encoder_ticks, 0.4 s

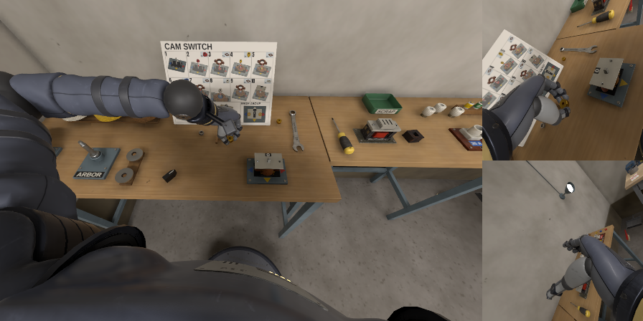R joints -34 58 94 141 70 -67 116, 358 -443 1328, 90 43 -4, 43 -90 0, 96, tips 15 -12 123, 21 106 124, 4 106 125, -13 107 122, -28 104 102. L joints 93 56 -95 132 58 -65 59, 456 137 988, -1 0 -100, -91 42 1, 13, tips 15 -33 123, 24 -61 125, 6 -62 125, -10 -43 56, -22 -41 51. Torso joints 695. Head 14 56. Camera 119 18 1394, 54 13 -83, 24 -97 0
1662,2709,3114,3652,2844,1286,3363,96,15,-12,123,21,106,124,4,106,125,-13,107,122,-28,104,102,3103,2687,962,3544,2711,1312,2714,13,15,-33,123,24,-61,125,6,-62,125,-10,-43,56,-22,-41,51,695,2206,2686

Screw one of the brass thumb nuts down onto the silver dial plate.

1668,2709,3112,3652,2845,1282,3361,96,15,-12,123,21,106,124,4,106,125,-13,107,122,-28,104,102,3106,2309,984,3414,2679,968,3216,0,17,-54,115,22,-52,121,6,-51,120,-10,-43,56,-21,-41,51,694,2205,2685
